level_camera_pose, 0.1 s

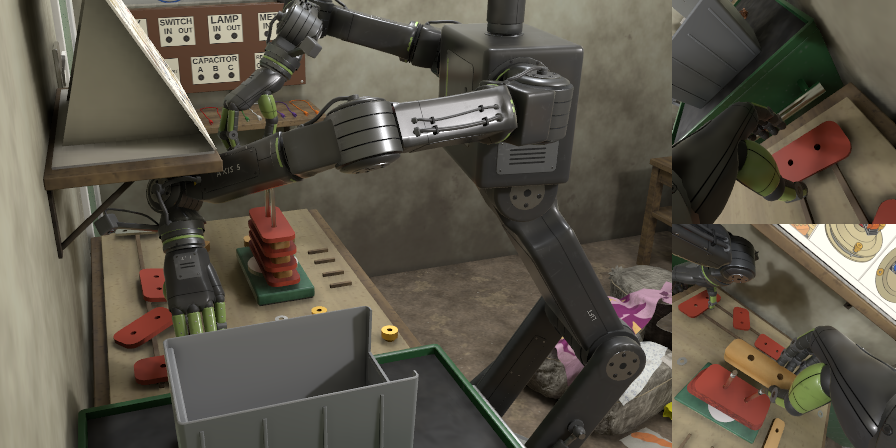R -148 385 1217, 4 99 -13, -92 -2 -39, 26, tips 17 26 124, 21 68 126, 4 67 125, -12 65 122, -28 74 109. L -217 576 898, 1 100 0, -31 1 95, 78, tips 15 0 124, 21 -93 125, 4 -93 125, -12 -94 121, -27 -94 107. Base. Camera 630, 0 40 92, 100 1 0
R463596554504599487408498461026t500500500i500500500m500500500r500500500l500500500 L446644475501600500469501595078t500500500i500500500m500500500r500500500l500500500 B500500500

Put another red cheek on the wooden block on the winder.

R464596554504599487408498461011t500527491i499484496m500492497r500497499 L445645475501600500470501595076t500499500i500501500r500501500
